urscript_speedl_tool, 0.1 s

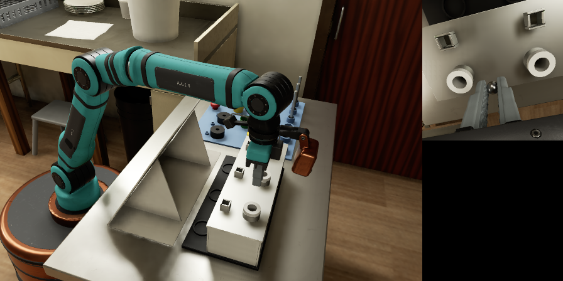R 132 564 635, 2 100 0, 32 -1 95, 13. Base. Camera 748, 2 58 81, 100 -3 0

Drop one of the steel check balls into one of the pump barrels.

speedl(in_tool([-0.006, -0.115, 0.083, 0.03, 0.03, -0.02]), a=5)
rq_move(255)
set_base([0.000, 0.000, 0.00])
